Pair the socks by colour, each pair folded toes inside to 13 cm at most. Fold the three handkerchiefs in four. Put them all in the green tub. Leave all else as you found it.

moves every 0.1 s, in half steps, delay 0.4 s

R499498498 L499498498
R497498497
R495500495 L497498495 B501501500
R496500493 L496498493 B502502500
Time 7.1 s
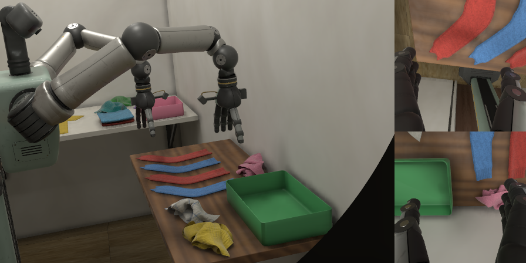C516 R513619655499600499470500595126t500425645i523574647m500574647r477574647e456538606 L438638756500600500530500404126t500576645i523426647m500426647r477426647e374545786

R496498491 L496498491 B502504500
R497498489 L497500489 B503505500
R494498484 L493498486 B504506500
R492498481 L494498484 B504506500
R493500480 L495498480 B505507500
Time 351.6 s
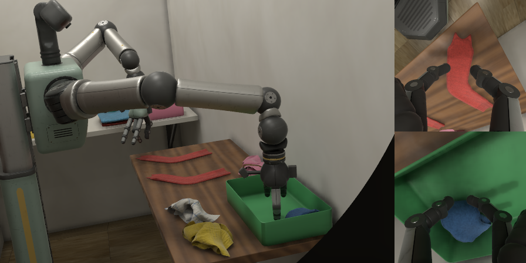C516 R537657590499600500508500600021t500479645i523603629m500519647r477601631e465567595 L431649767499600499548501588030t500525645i523397629m500477647r477400631e397548826

R484454539500484500500t500497500m500502500e492470500
R482460547500484500500t500498500e494478500
R481472549500486500500
R481482549500486500500
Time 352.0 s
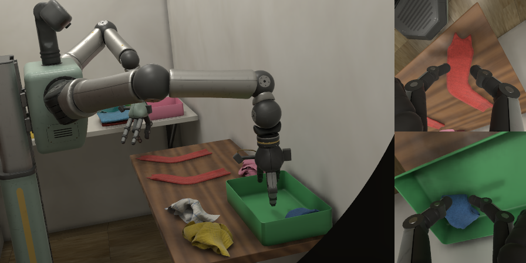C516 R534646594500600500500500600026t500477645i523603629m500521647r477601631e462561592 L431649767499600499548501588030t500525645i523397629m500477647r477400631e397548826

R481488549501486502500
R483490551501488502500
R482492553500488500500
R480494553500488500500
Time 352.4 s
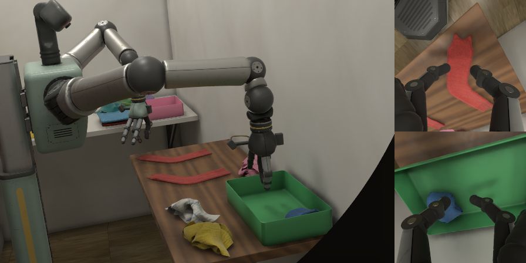C516 R531640605500600500487500599029t500475645i523603629m500523647r477601631e459557591 L431649767499600499548501588030t500525645i523397629m500477647r477400631e397548826

R481494549500490500500
R484496545500490500500
R485496544502492501500
R486496540502492501500e505490512
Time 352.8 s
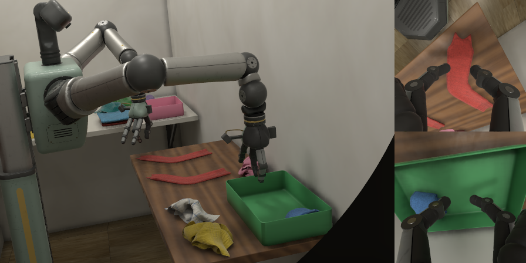C516 R528638615500600500479500598029t500475645i523603629m500523647r477601631e459556591 L431649767499600499548501588030t500525645i523397629m500477647r477400631e397548826

R488498532500494500500
R490498524500496500500
R492498514
hold
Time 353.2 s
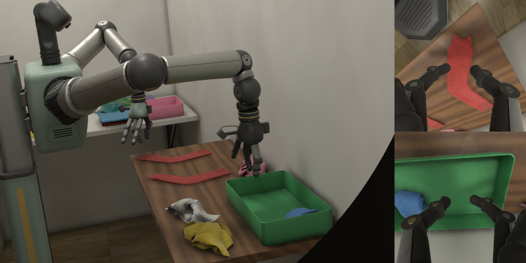C516 R525638624500600500472500596029t500475645i523603629m500523647r477601631e460555593 L431649767500600499548501588030t500525645i523397629m500477647r477400631e397548826

hold
hold
hold
hold
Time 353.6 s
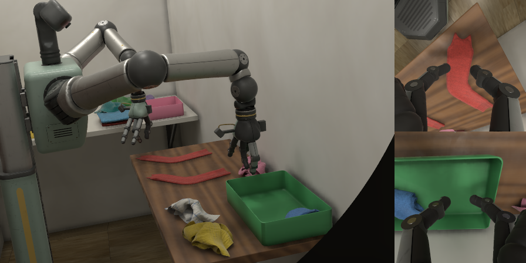C516 R524638627500600500471500596029t500475645i523603629m500523647r477601631e460554593 L431649767500600499548501588030t500525645i523397629m500477647r477400631e397548826

R500498500
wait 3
R494498515500498500500 L501498490500506500500
R488498530 L502500478500512500500
R485498542e506488516 L504500470500516500500
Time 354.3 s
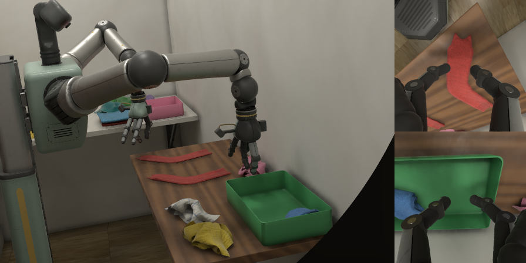C516 R524638627499600500471499596029t500475645i523603629m500523647r477601631e460554594 L431649767500600499548501588030t500525645i523397629m500477647r477400631e397548826

R486498546e507480522 L505500466500520500500m500501500r500498498
R484498552500498500500e509484523 L506498462500522500500t500499500r500496497
R482498555e510492523 L506498460500524500500r500497498
R479500558500498500500e512496524 L507498458500524500500
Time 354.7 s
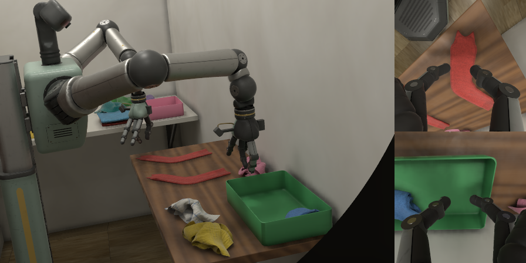C516 R522638632499600500470499595030t500475645i523603629m500523647r477601631e461553595 L431649763499600500554501584030t500525645i523397629m500477647r477400631e401547823

R480500561500498500500e514496526 L508500454498526499500t500499500m500501500
R480502563500498500500e517496531 L508498453498530499500
R479502565500496500500e516496533 L508500453500532500500t500499500
R479502567e516498533 L508498453501532498500
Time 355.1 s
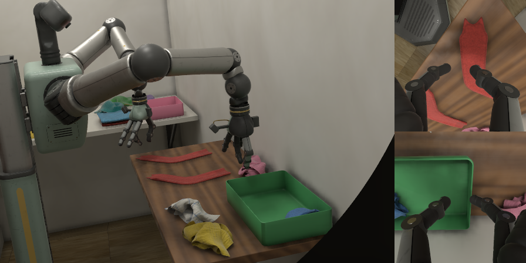C516 R519638644500600500469500595030t500475645i523603629m500523647r477601631e463551600 L433649755499600500568501573029t500524645i523397629m500478647r477398629e409545816

R479504567502498501500e517498538 L508498453501534498500t500499500m500501500
R479504565502498501500 L508498453498534499500
R477504564500496500500 L508500453498534499500t500499500
R478506562 L508500454500536500500
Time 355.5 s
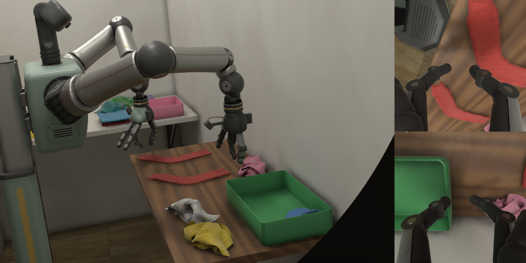C516 R515639658500600500467500594030t500475645i523603629m500523647r477601631e466550606 L435649744499600500583501556027t500523645i523397629m500478647r477399630e417543807

R480506561500498500500t500501500 L507498456500536500500t500499500m500501500
R483506558502498501500 L507498458500536500500
R482506555502496499500 L507498458500536500500
R483508551501496498500 L506498460498536499500e516492461
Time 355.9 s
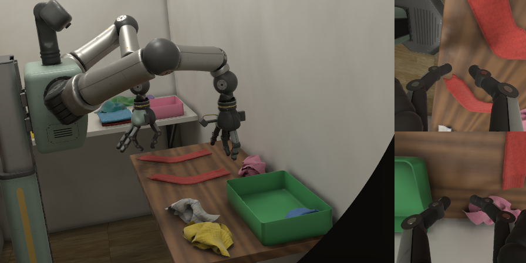C516 R511641671499600500465500594030t500475645i523603629m500523647r477601631e470550614 L438649734499600500595501532026t500523645i523397629m500479647r477399630e424543798

R483508549 L506498462498536499500t500499500m500501500
R484508545500498500500 L506500469500536500500t500497499i500501501m500505498r500499499
R485508542 L506500470500536500500t500499500m500501500
R486510538500496500500e505502534 L503498472501534498500r500498498
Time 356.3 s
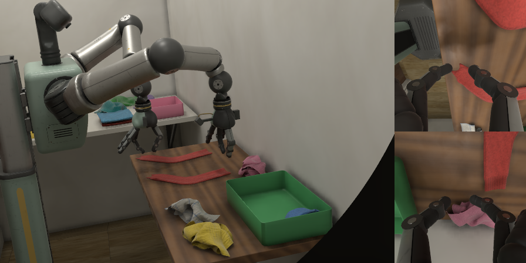C516 R508643683500600500463500593029t500476645i523603629m500523647r477601631e472550622 L440649725499600500600501505024t500522645i523397629m500480647r477399630e428541789

R487510534e505500536 L503498474499530498500m500498501
R488510532500498500500 L502502476498524499500
R490512530 L504504478500518500500i500499500
R492516525 L503508482500514500500
